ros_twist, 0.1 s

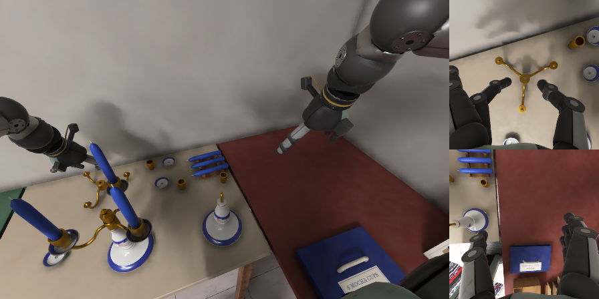R 433 -359 310, 33 -10 -94, 6 -99 13, 126, tips 0 -75 145, 23 74 147, 0 74 147, -23 74 147. L 728 251 138, 40 -9 -91, -34 -94 -6, 44, tips 0 32 144, 23 -102 129, 0 -30 146, -23 -103 129. Base. Camera 134 -30 620, 71 -25 -66, -34 -94 0

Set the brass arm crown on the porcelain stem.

right_twist: {linear: {x: 0.000, y: 0.000, z: 0.000}, angular: {x: 0.00, y: 0.00, z: 0.00}}
right_gripper: {position: 0.126}
right_thumb: {thumb_x: 0.000, thumb_y: 0.000, thumb_z: 0.000}
right_index: {index_x: 0.000, index_y: 0.000, index_z: 0.000}
right_middle: {middle_x: 0.000, middle_y: 0.000, middle_z: 0.000}
right_ring: {ring_x: 0.000, ring_y: 0.000, ring_z: 0.000}
left_twist: {linear: {x: -0.003, y: 0.003, z: -0.106}, angular: {x: -0.10, y: 0.03, z: -0.04}}
left_gripper: {position: 0.045}
left_thumb: {thumb_x: 0.000, thumb_y: 0.000, thumb_z: 0.000}
left_index: {index_x: 0.000, index_y: 0.000, index_z: 0.000}
left_middle: {middle_x: 0.000, middle_y: 0.000, middle_z: 0.000}
left_ring: {ring_x: 0.000, ring_y: 0.000, ring_z: 0.000}
cmd_vel: {linear: {x: 0.000, y: 0.000}, angular: {z: 0.00}}
